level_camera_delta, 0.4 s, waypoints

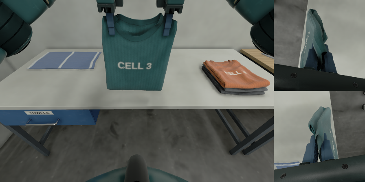R 105 129 473, -1 99 13, 1 13 -99, 8. L -90 125 472, -3 99 16, -1 -16 99, 9. Base. Head 0 42. Camera 1335, 0 67 74, 100 0 0

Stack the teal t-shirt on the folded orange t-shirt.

R501500500500500500499 L501500500500500500499 B502452500 E500499
